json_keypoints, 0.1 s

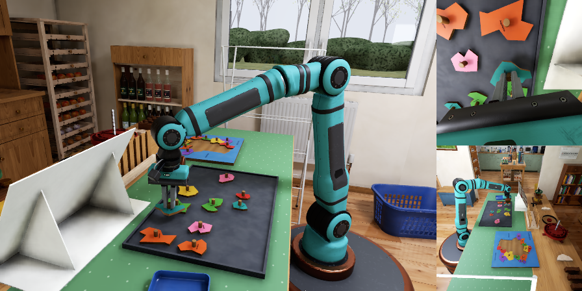R 616 361 64, 0 0 -100, 99 12 0, 10. Camera 349 1089 527, 16 -93 -33, -98 -18 4
{"arm": {"points": [615.2, 361.0, 184.5, 600.7, 358.8, 64.4, 630.7, 362.4, 64.6]}}

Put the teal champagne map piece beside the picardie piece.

{"arm": {"points": [609.9, 312.8, 199.1, 600.3, 310.9, 79.1, 620.4, 313.5, 79.1]}}
